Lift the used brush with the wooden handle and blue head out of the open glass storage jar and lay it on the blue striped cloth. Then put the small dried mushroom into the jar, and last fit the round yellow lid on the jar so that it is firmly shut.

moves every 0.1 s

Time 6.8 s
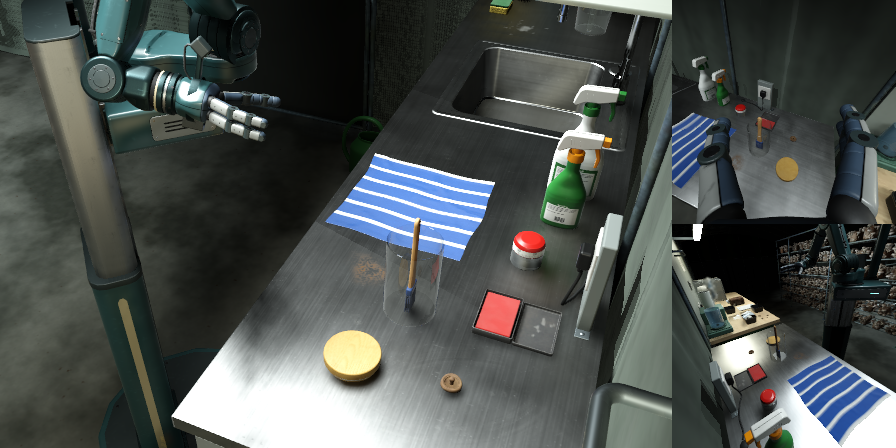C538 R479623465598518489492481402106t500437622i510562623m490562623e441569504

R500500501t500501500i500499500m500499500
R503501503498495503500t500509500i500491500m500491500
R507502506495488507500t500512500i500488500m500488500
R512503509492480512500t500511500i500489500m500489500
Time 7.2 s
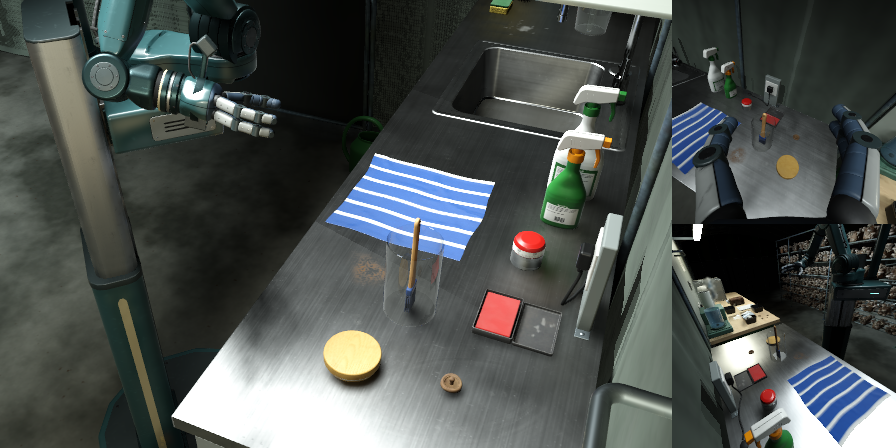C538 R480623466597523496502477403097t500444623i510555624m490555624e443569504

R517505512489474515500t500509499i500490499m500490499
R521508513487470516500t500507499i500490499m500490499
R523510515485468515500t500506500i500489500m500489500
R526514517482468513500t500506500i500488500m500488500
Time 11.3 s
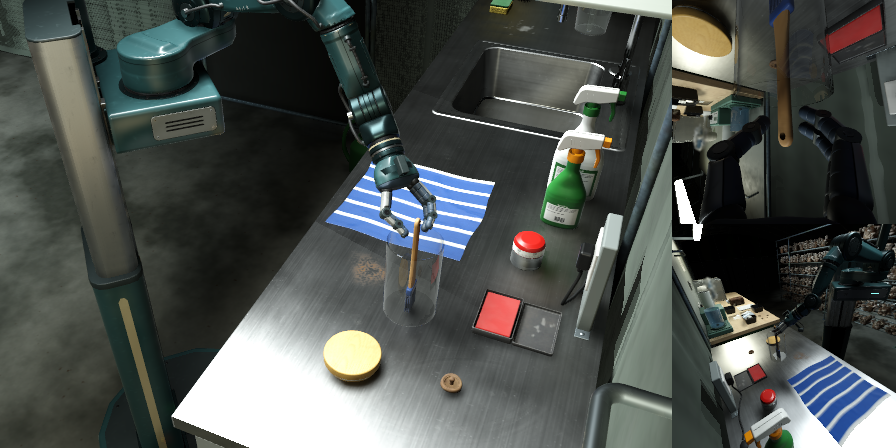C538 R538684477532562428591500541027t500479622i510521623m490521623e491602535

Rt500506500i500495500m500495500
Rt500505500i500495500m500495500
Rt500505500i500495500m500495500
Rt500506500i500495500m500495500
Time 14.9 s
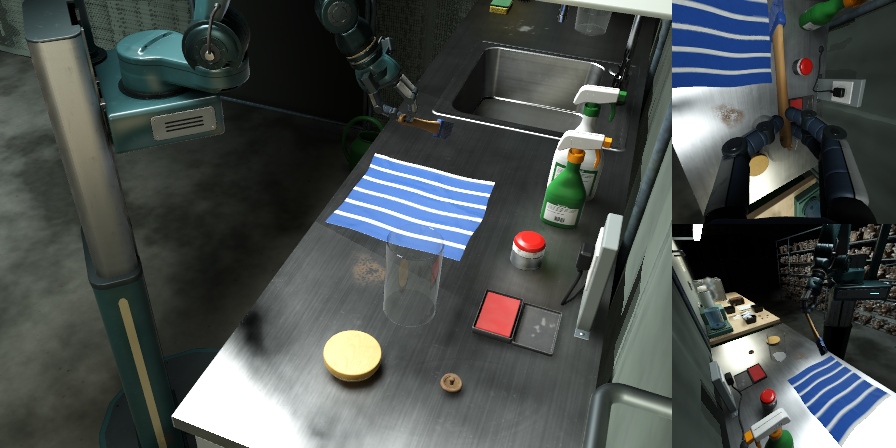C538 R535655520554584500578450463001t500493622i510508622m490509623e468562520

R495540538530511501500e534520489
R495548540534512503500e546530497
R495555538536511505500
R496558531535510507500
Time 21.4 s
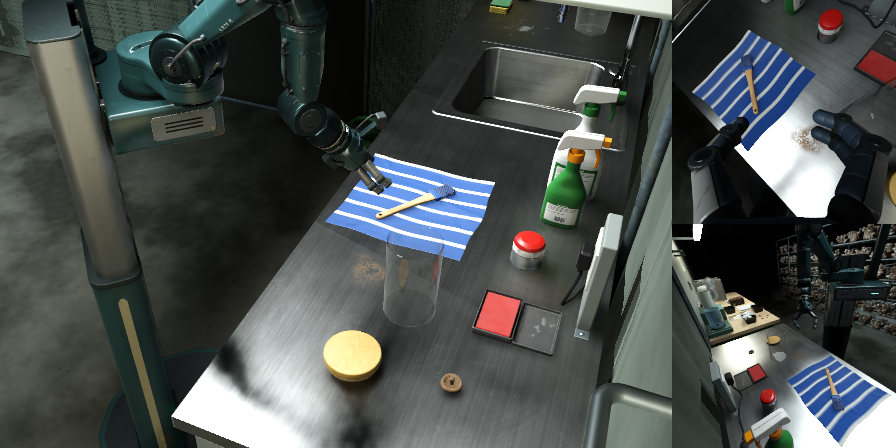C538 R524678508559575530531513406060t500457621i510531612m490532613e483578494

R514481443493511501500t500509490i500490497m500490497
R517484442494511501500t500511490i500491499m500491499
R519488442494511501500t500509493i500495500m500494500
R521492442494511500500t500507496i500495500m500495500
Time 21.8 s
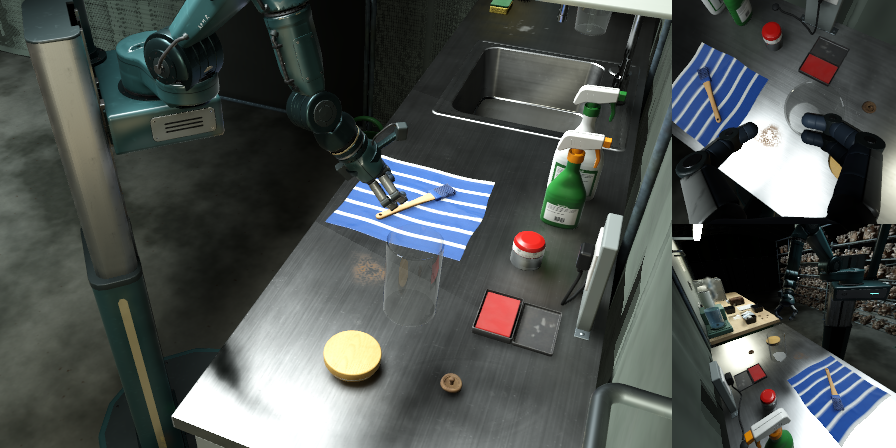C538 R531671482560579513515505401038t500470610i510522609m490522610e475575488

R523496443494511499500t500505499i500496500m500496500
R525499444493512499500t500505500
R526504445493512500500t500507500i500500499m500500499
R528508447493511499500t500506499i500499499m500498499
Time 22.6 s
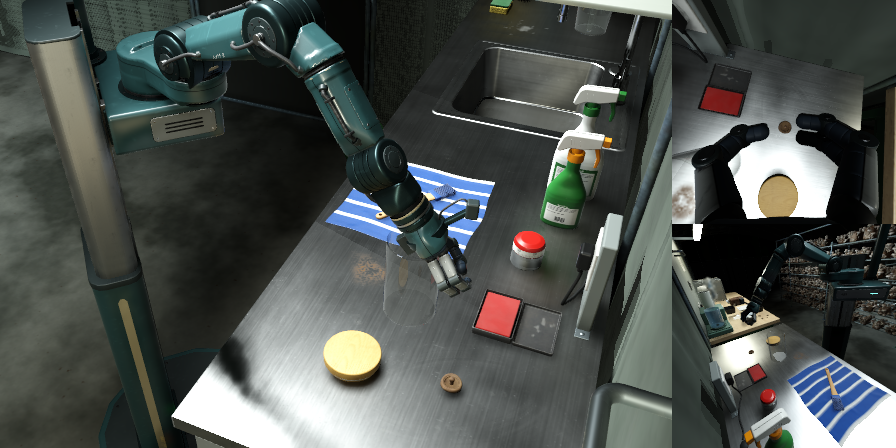C538 R553677436560577479483487402024t500479608i510517609m490517609e487597475

R519526476494508498500t500504499i500497499m500497499
R511523489497505499500t500500501i500502501m500502501
R505514497i500502501m500502501
R501505501
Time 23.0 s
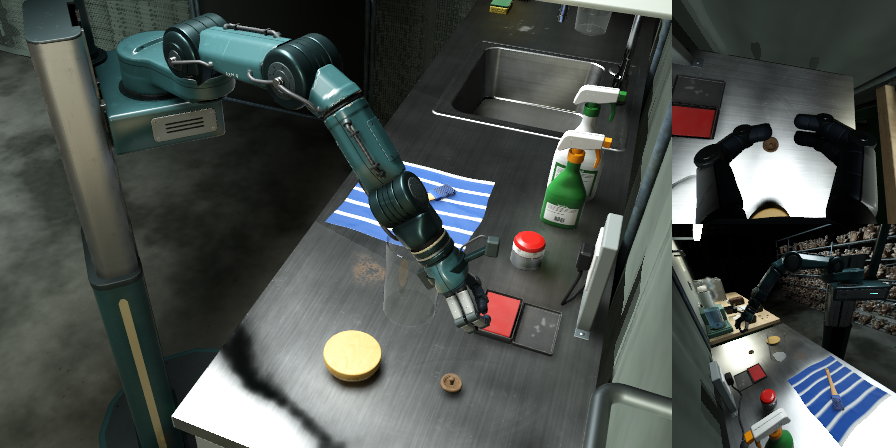C538 R560688426559575468472482406020t500482608i510516608m490516608e492611475

R499501502499500500500
hold
hold
hold
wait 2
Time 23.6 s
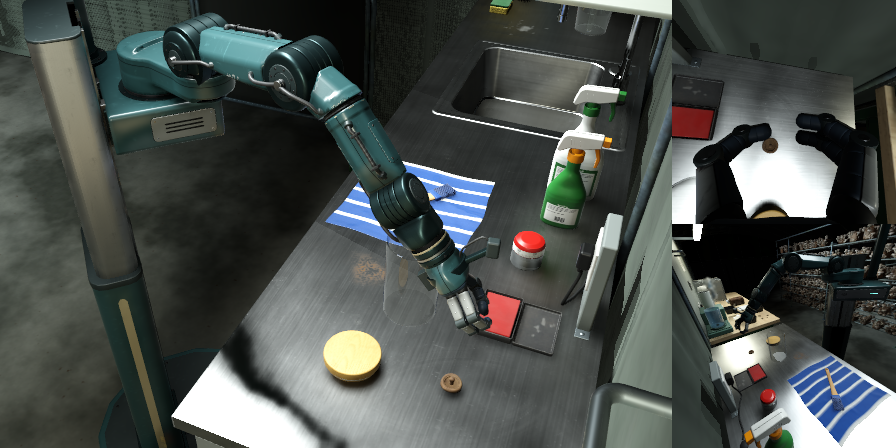C538 R560688426559574468472481406022t500481608i510517609m490517609e492611475

R499499503
hold
hold
hold
R498501501
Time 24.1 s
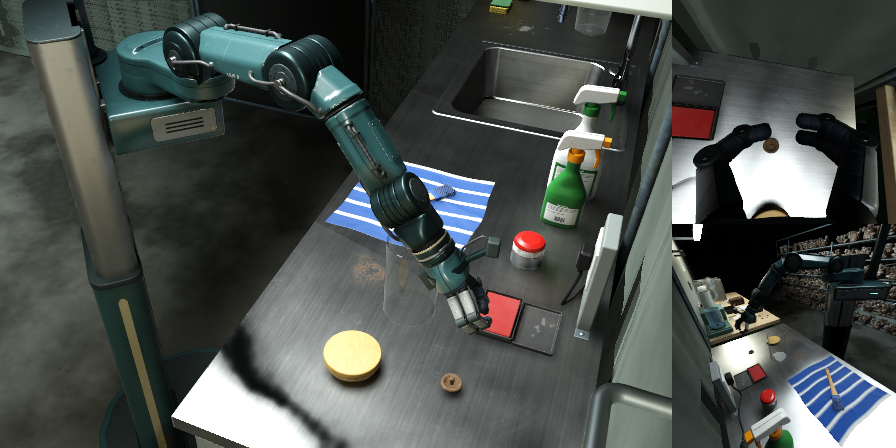C538 R561688427559574468472481406022t500481608i510517609m490517609e492611475

R498505501e499507498
R499512501e499514499
R498518501e500520499
R498523501e500524499
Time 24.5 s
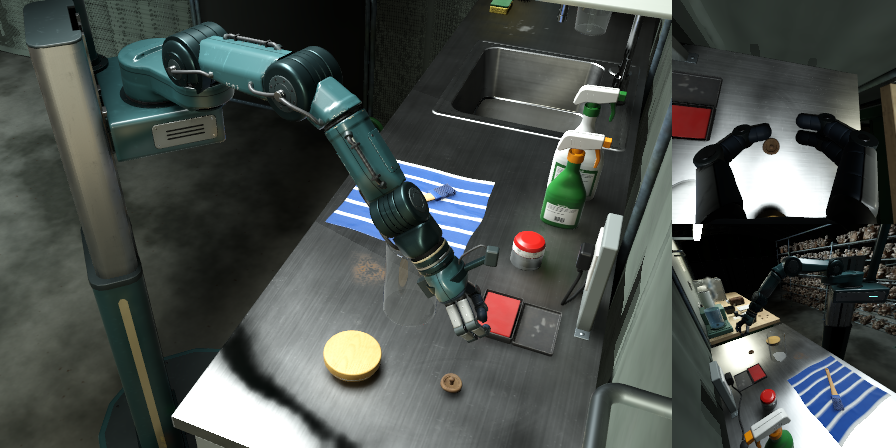C538 R560694426559574468473481406022t500481608i510517609m490517609e492616475

R498526501e500527499
R499525501e500526499
R499519502e500520500
R499516501e500518500
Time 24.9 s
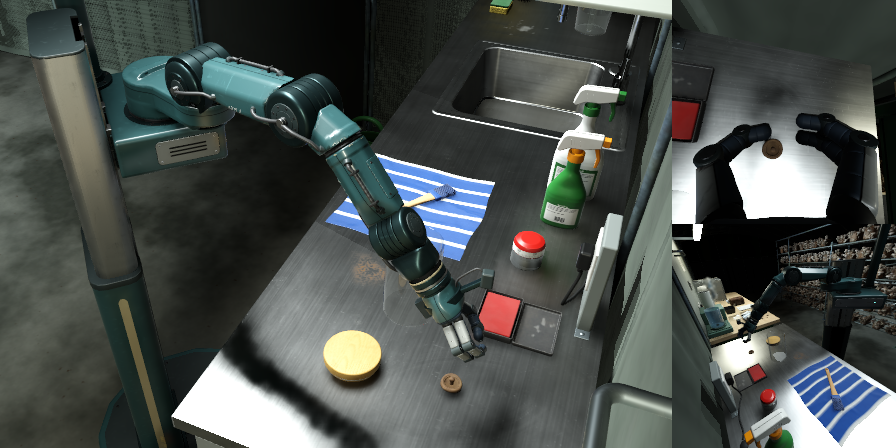C538 R561703426559574468473481406022t500481608i510517609m490517609e492627475

R498515501e500517500
R498516501e500518500
R498519502e500520500
R499520501e500522500
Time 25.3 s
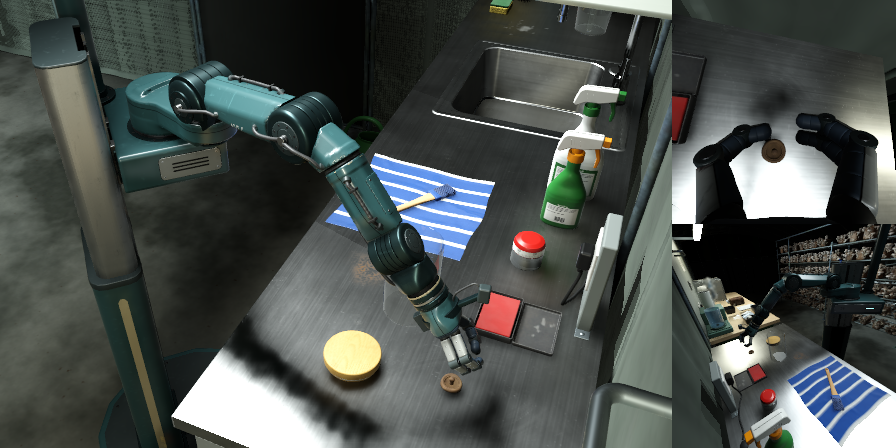C538 R560712427559574468472481406022t500481608i510517609m490517609e492635475

R499520501e500522499
R499517501e500519500
R498516501e500518500
R498515501e500517500
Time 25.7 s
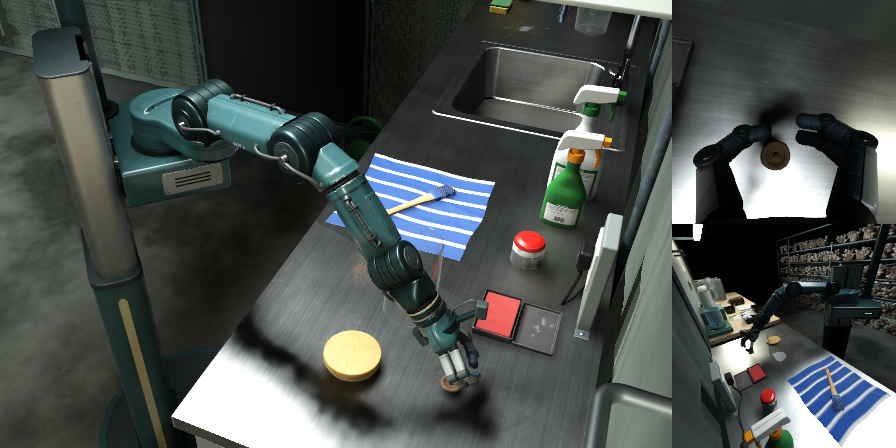C538 R561719426559574468472481406022t500481608i510517609m490517609e492643475

R498510501e499512500
Re499505500
hold
hold
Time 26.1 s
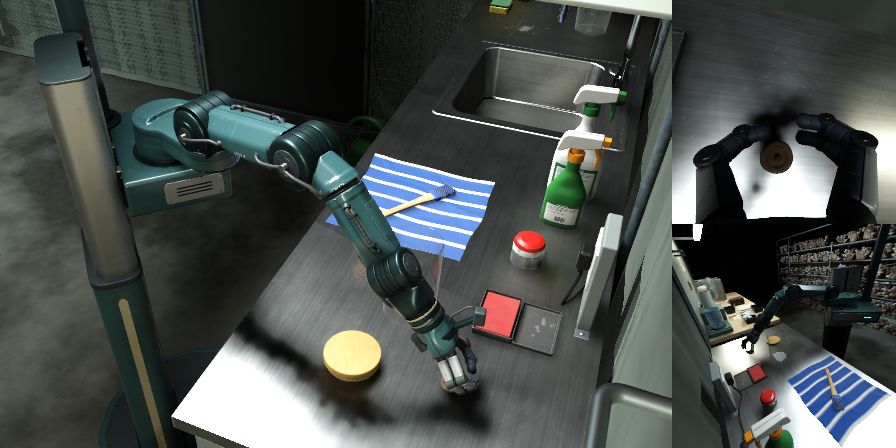C538 R560723426559574468472481406022t500481608i510517609m490517609e492646475

hold
R499509501499499500500
R499518501499498500500
R494518502500498503500
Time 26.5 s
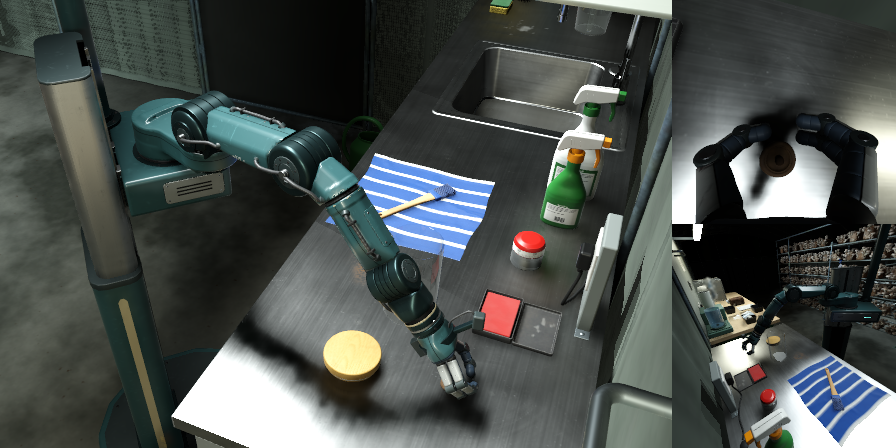C538 R560726427559574468474480406022t500481608i510517609m490517609e492649474

R489513505502499506500
R486506509504499508500
R483502511505499510500
R480500510506500511500
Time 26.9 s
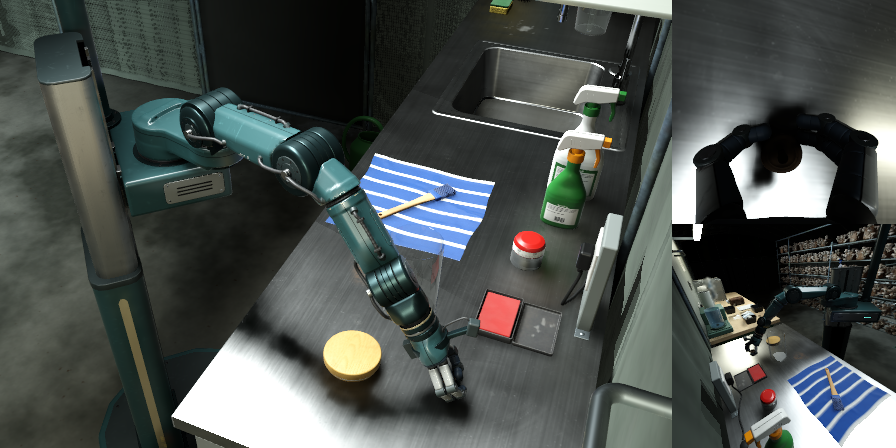C538 R555731429551582473478482404022t500481608i510517609m490517609e493649476

R480500510506501511500
R480500509506500511500
R481500510506500512500
R481500510505500512500
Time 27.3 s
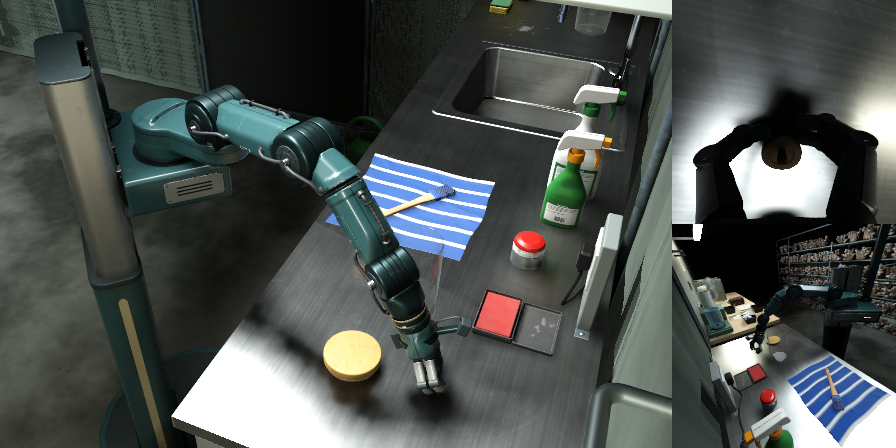C538 R547731433536591481480488403022t500481608i510517609m490517609e493645477

R482500510505500511500
R483500509506500511500
R485499508505500510500
R490499505
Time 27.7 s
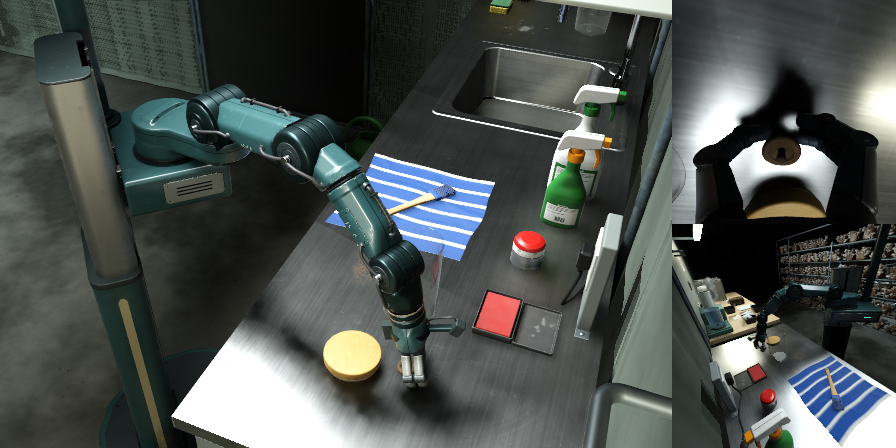C538 R540732437521597488482492402022t500481608i510517609m490517609e493645478

hold
hold
R500499500500500500500
hold
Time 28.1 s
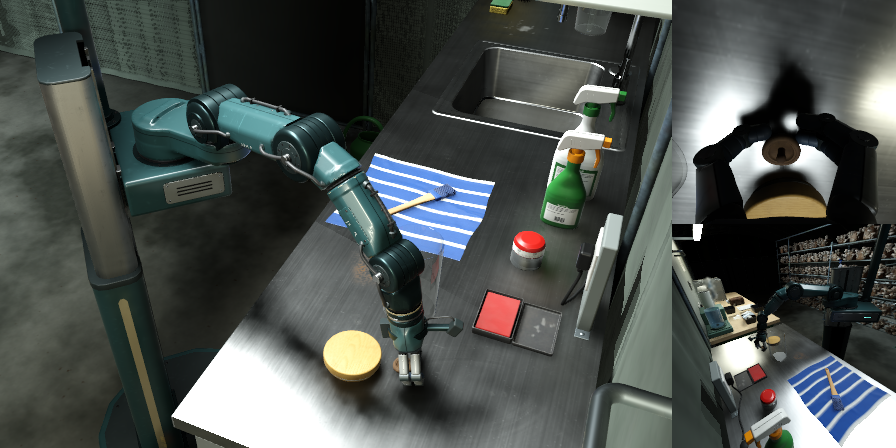C538 R539732437519597488482492402022t500481608i510517609m490517609e493644478

hold
R500499501t500496500i500504500m500504500
R501498500501500500500t500488501i500513500m500513500
R500494500502500502500t500487502i500513501m500514501
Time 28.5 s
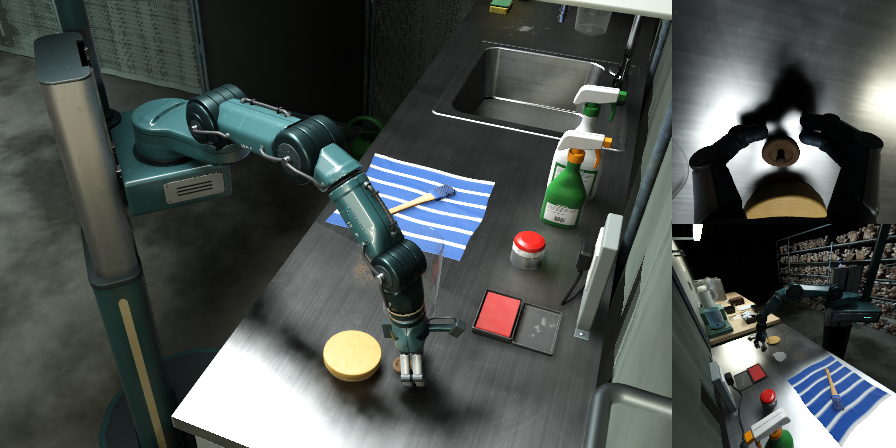C538 R539731437519598489482493402034t500475608i510524609m490523609e493645478

R498491501503500504500
R493490502505501506500
R488490504505501507500m500502500
R486492505505500507500t500500499
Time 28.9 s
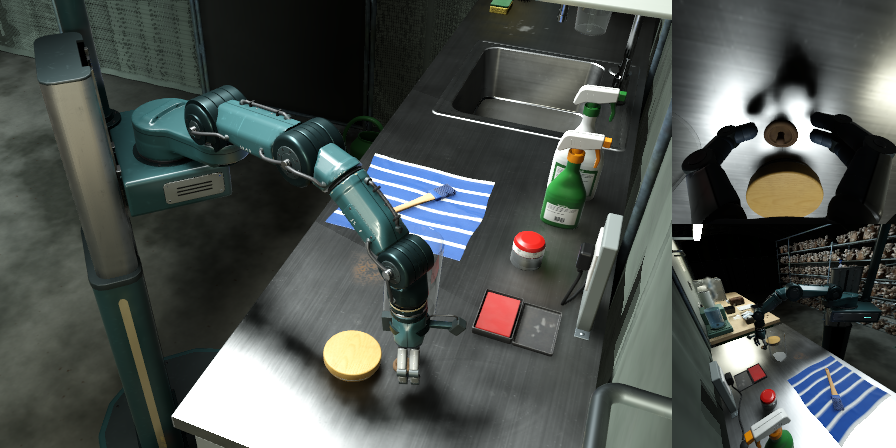C538 R536727438510599496481498402049t500468610i510530610m490531610e493646477

R487494505504500506500t500500499
R492497503
R497499502501500501500
hold
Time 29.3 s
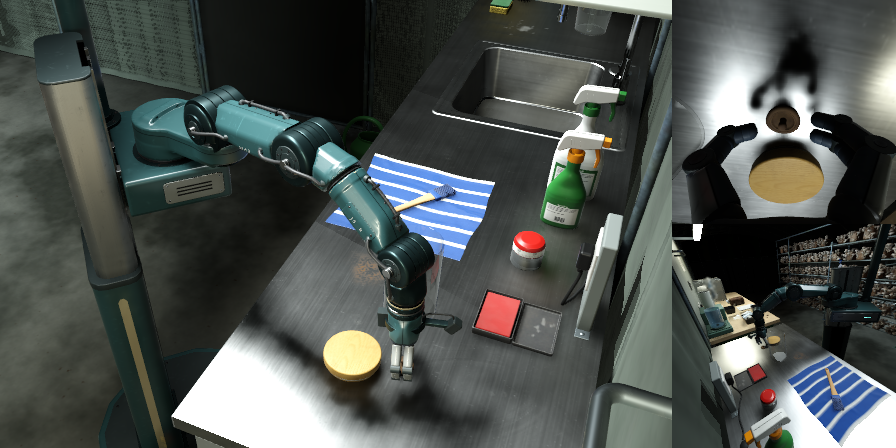C538 R534727439505600499482500402049t500468609i510531610m490531610e493646477

hold
hold
hold
R499499500
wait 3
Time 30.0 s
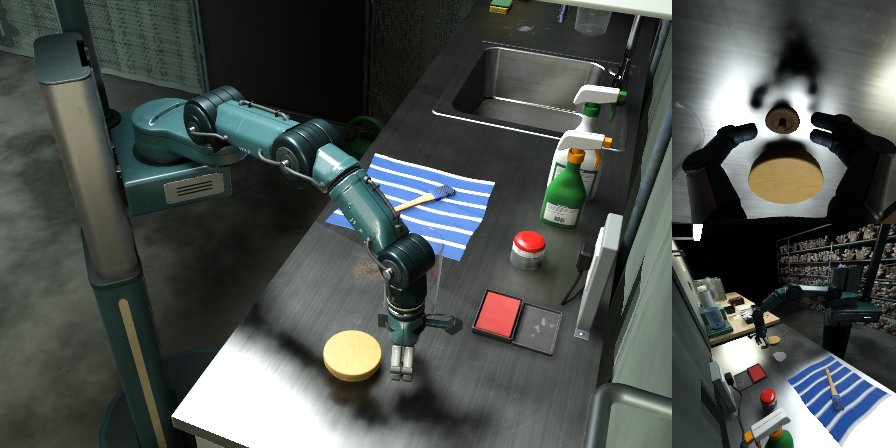C538 R534727439505600499482500402049t500468609i510531610m490531610e493646476

R498505501i500500499m500500499
R497511501
R498513501
R499511501
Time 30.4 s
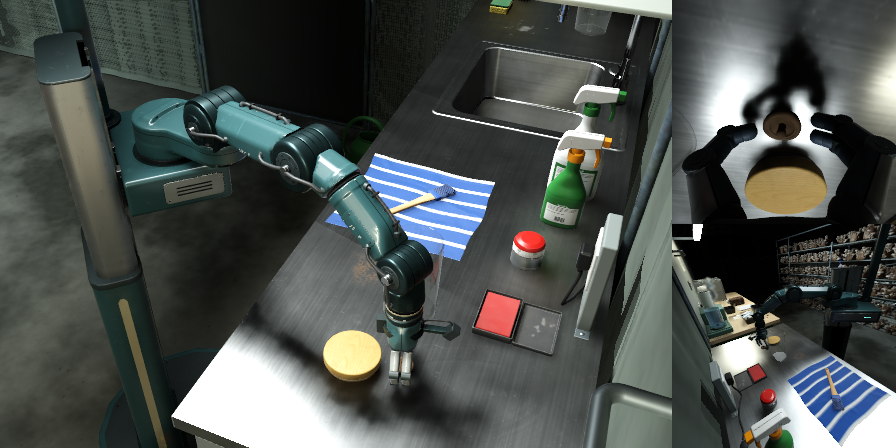C538 R533731439505600499482500402049t500468609i510530609m490531609e493649476

R499506501
hold
hold
Rt500508500i500492500m500491501
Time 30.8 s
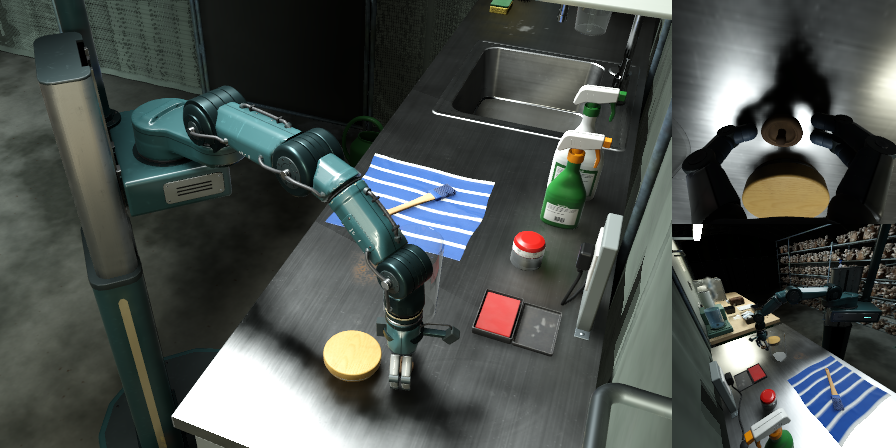C538 R533732439505600499482500402048t500468608i510530609m490531609e493650476

Rt500512500i500488500m500488501
Ri500488500
Rt500501499i500500499m500501500
Rt500501498i500501499m500501499
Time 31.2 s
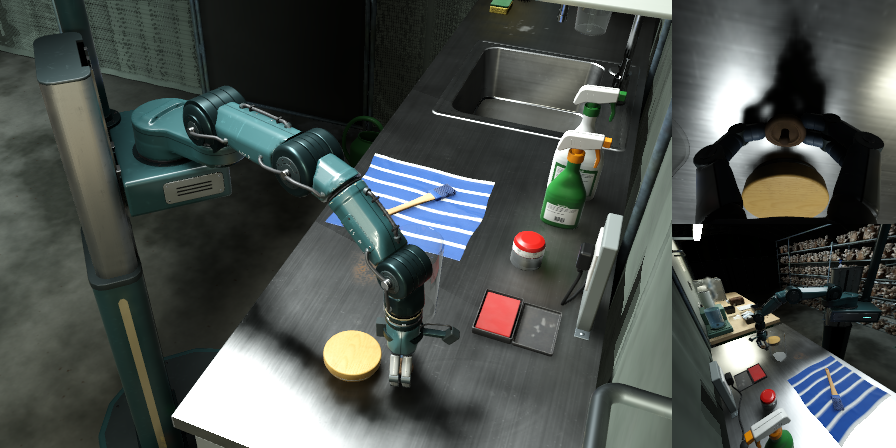C538 R533732439505600499482500402032t500476608i510522609m490523609e493650476

hold
Rt500503499i500499500m500499500
Ri500498500
R499497501t500502500m500498500
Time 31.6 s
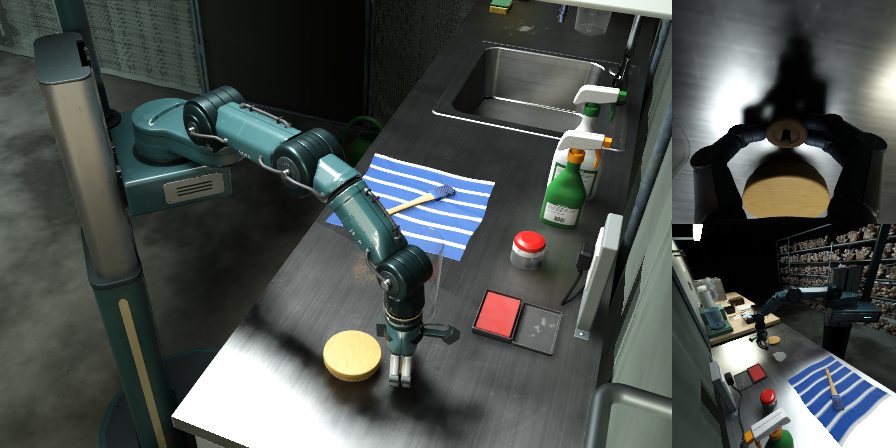C538 R533732439505600499482500402031t500478607i510523609m490523608e493650476

R499494501t500502500i500497500
R499490501m500498500
R499488501m500498500
R498485501t500503499i500498499
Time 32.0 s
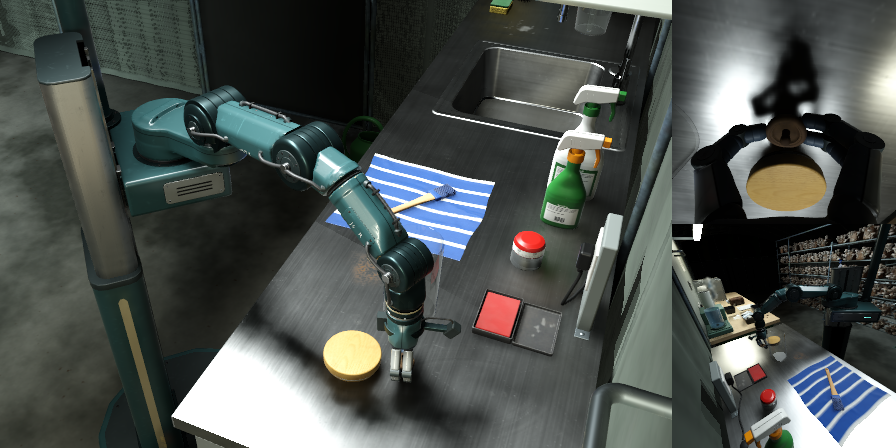C538 R534729439506600499482500402030t500478608i510522609m490522608e493647476

R498479501m500498500
R499480501i500498499
R499490501m500497499
hold
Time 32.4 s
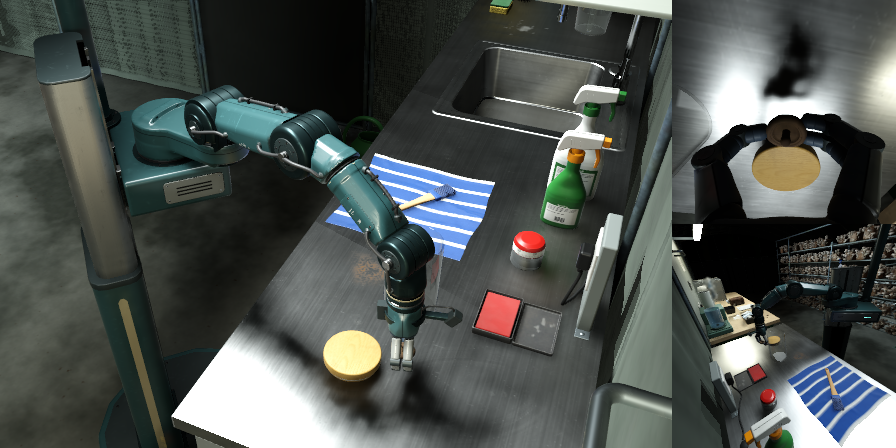C538 R533722439506600499482500402029t500478607i510522609m490522609e492642477

hold
hold
R499486501
R499473503500501499500
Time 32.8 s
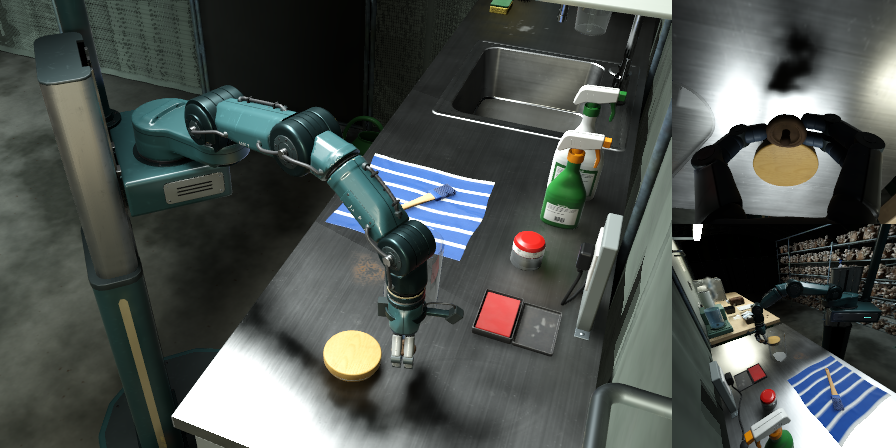C538 R533719439506600499481500402029t500478608i510522609m490522608e492641477

R499465507499502497500
R500460511498504496500
R501452515498506494500
R501448519498507493500
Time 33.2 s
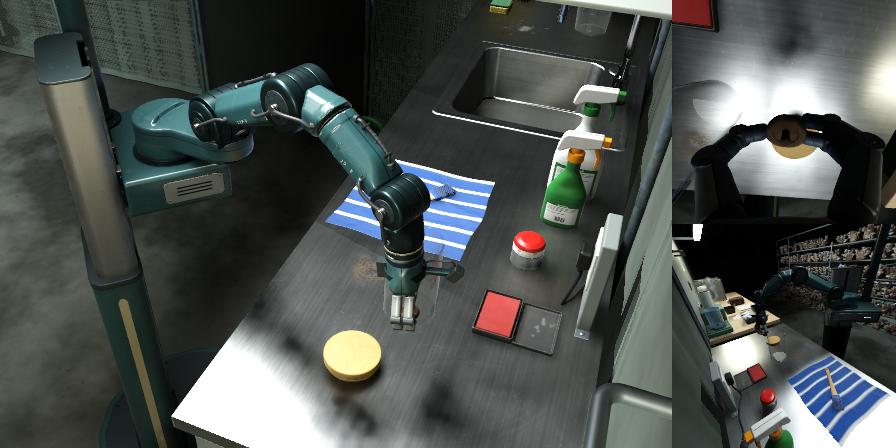C538 R534700444513599496475499403029t500478608i510522609m490522608e489626484

R502447522497508492500
R503449526497508492500
R505459536497509491500
R506471545497509491500
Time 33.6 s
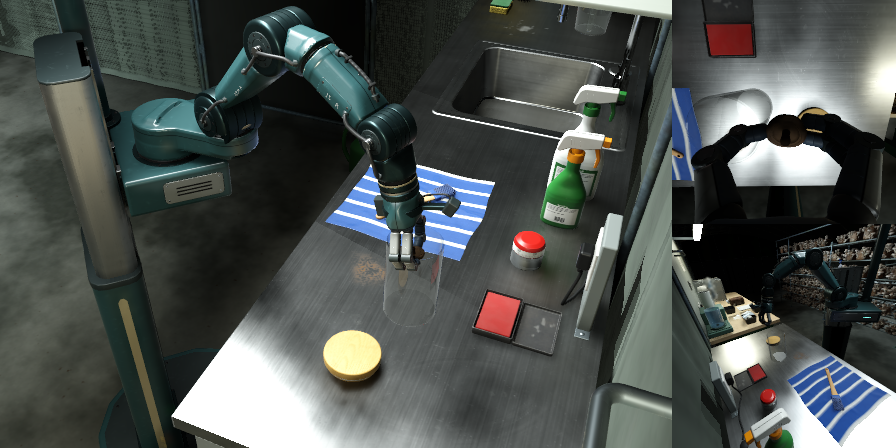C538 R537681457525596488462499408029t500478608i510521609m490522608e483609499

R507484548497508492500
R507495545498507493500
R505505533499505495500
R502510520499503497500
